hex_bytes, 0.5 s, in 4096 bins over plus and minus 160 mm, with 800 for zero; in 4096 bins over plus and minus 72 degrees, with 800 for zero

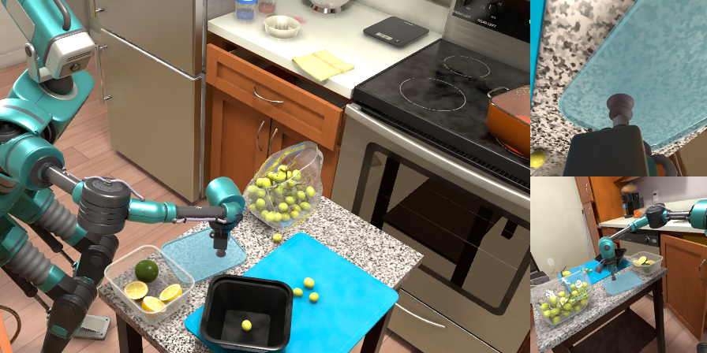R -20 1041 1022, 0 100 0, -100 0 5, 40. Camera 1817, 5 61 79, 100 -8 0

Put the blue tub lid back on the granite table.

A37A3A467800800800000
